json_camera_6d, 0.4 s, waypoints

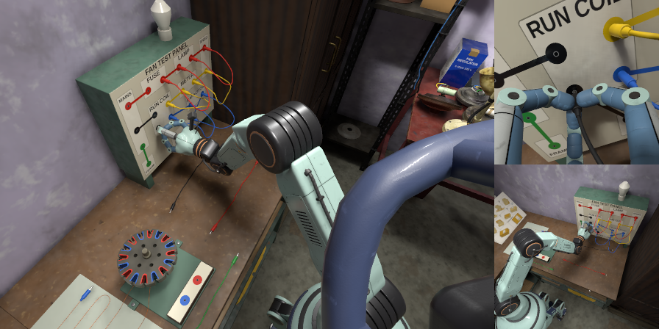R -275 -113 894, -85 -39 35, 34 11 93, 7, tips 0 -12 127, 10 3 131, -11 3 131. Base. Camera 852, 5 -63 -77
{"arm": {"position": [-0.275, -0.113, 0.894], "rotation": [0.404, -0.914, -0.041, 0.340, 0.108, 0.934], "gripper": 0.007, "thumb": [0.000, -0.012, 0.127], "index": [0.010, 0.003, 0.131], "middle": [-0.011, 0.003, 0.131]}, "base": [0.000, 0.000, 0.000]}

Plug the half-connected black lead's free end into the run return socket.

{"arm": {"position": [-0.281, -0.115, 0.895], "rotation": [0.403, -0.914, -0.042, 0.339, 0.107, 0.935], "gripper": 0.000, "thumb": [0.000, -0.009, 0.126], "index": [0.001, 0.000, 0.126], "middle": [-0.002, -0.001, 0.125]}, "base": [0.000, 0.000, 0.000]}
